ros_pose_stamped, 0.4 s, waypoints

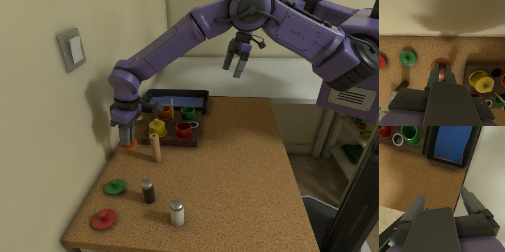R 494 58 164, 17 26 -95, 84 -55 0, 92. L 547 589 93, 16 7 -98, 38 -93 0, 17. Base. Camera 8 932 532, 54 -64 -55, -78 -63 -3
right_pose: {position: {x: 0.4943, y: 0.0584, z: 0.1635}, orientation: {x: -0.868, y: -0.471, z: -0.140, w: 0.076}}
right_gripper: {position: 0.0918}
left_pose: {position: {x: 0.5466, y: 0.5889, z: 0.0929}, orientation: {x: -0.978, y: -0.191, z: -0.086, w: 0.017}}
left_gripper: {position: 0.0168}
base: {forward: 0.0000, left: 0.0000, turn_left: 0.000}

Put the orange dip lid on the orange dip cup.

right_pose: {position: {x: 0.4945, y: 0.0580, z: 0.1635}, orientation: {x: -0.868, y: -0.471, z: -0.141, w: 0.076}}
left_pose: {position: {x: 0.6096, y: 0.4475, z: 0.1420}, orientation: {x: -0.980, y: -0.180, z: -0.088, w: 0.015}}
left_gripper: {position: 0.0141}
